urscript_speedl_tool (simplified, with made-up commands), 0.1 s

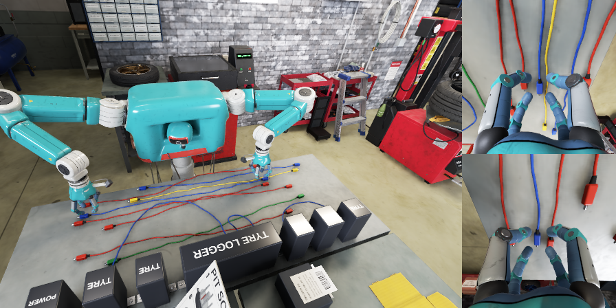R -505 718 579, -7 100 -2, -41 -5 -91, 36, tips 0 -25 123, 25 0 124, 0 25 123, -25 0 123. L 178 718 816, 6 100 2, -90 5 44, 36, tips 0 25 123, 25 0 123, 0 -25 123, -25 0 123. Base. Camera 1591, 3 60 80, 100 -6 0

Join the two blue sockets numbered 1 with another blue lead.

right: speedl(in_tool([0.002, -0.001, 0.018, 0.00, 0.00, 0.00]), a=5)
right: rq_move(182)
right: set_thumb([0.000, 0.000, 0.000])
right: set_index([0.000, 0.000, 0.000])
right: set_middle([0.000, 0.000, 0.000])
right: set_ring([0.000, 0.000, 0.000])
left: speedl(in_tool([0.000, -0.002, 0.015, -0.01, 0.01, -0.04]), a=5)
left: rq_move(182)
left: set_thumb([0.000, 0.000, 0.000])
left: set_index([0.000, 0.000, 0.000])
left: set_middle([0.000, 0.000, 0.000])
left: set_ring([0.000, 0.000, 0.000])
set_base([0.000, 0.000, 0.00])
